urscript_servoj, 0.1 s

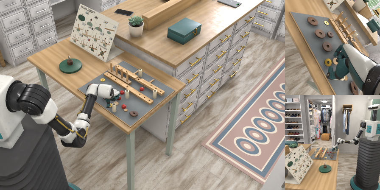R joints 10 14 94 14 -66 -1, 504 -313 834, 0 0 -100, 100 2 0, 26, tips 16 19 107, 16 75 108, 6 44 74, -10 40 66, -22 39 59. Torso joints 407. Base. Camera -686 -746 2088, 71 14 -69, 21 -98 2
servoj([0.1807, 0.2466, 1.6336, 0.2480, -1.1540, -0.0097])
rq_move(187)
set_thumb([0.016, 0.019, 0.107])
set_index([0.016, 0.075, 0.108])
set_middle([0.006, 0.044, 0.074])
set_ring([-0.010, 0.040, 0.066])
set_little([-0.022, 0.039, 0.059])
set_torso([0.407])
set_base([0.000, 0.000, 0.0000])

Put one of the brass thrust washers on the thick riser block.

servoj([0.1776, 0.2315, 1.5731, 0.2351, -1.0929, -0.0166])
set_thumb([0.016, 0.019, 0.106])
set_index([0.016, 0.075, 0.107])
set_little([-0.021, 0.039, 0.060])
set_base([0.000, 0.000, -0.0005])
